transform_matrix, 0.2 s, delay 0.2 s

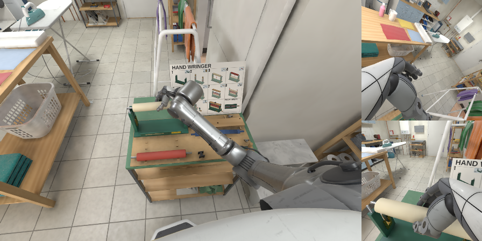R 668 -77 198, 12 56 -82, 98 -20 0, 34, tips 14 25 134, 25 75 135, 7 76 135, -11 74 131. L 591 239 643, 61 -69 -39, -58 -72 37, 104, tips 9 10 133, 25 -112 135, 6 -113 135, -11 -113 131. Base. Head -17 52. Camera 128 -21 755, 59 -18 -79, -29 -96 0
right matrix: 0.164 0.979 0.119 0.668 0.803 -0.203 0.560 -0.077 0.572 0.004 -0.820 0.198; gripper: 0.034; thumb: 0.014 0.025 0.134; index: 0.025 0.075 0.135; middle: 0.007 0.076 0.135; ring: -0.011 0.074 0.131
left matrix: 0.539 -0.583 0.608 0.591 -0.003 -0.723 -0.691 0.239 0.842 0.371 -0.391 0.643; gripper: 0.104; thumb: 0.009 0.010 0.133; index: 0.025 -0.112 0.135; middle: 0.006 -0.113 0.135; ring: -0.011 -0.113 0.131
base: 0.000 0.000 0.000
head: -0.299 0.902

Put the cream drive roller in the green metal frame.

right matrix: 0.156 0.980 0.123 0.670 0.787 -0.199 0.584 -0.077 0.597 0.005 -0.802 0.184; gripper: 0.019; thumb: 0.016 0.052 0.126; index: 0.023 0.061 0.132; middle: 0.007 0.067 0.132; ring: -0.011 0.071 0.130
left matrix: 0.538 -0.583 0.609 0.591 -0.003 -0.723 -0.690 0.239 0.843 0.369 -0.391 0.644
